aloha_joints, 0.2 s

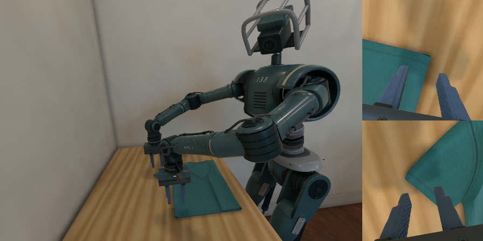R joints 78 16 -97 56 86 -76 -49, 575 -123 69, -1 -1 -100, -100 0 1, 34. L joints 76 36 -95 86 79 -77 -38, 498 180 72, 0 1 -100, 100 0 0, 40. Torso joints 446. Base. Camera 506 787 510, -7 -97 -23, -99 9 -7
[1.320, 0.628, -1.650, 1.505, 1.373, -1.342, -0.660, 0.37, 1.364, 0.284, -1.696, 0.985, 1.501, -1.324, -0.847, 0.31, 0.446, 0.000, 0.000, 0.000]

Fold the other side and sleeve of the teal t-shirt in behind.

[1.306, 0.626, -1.654, 1.494, 1.364, -1.328, -0.665, 0.37, 1.352, 0.278, -1.697, 0.970, 1.495, -1.314, -0.853, 0.31, 0.446, 0.000, 0.000, 0.000]
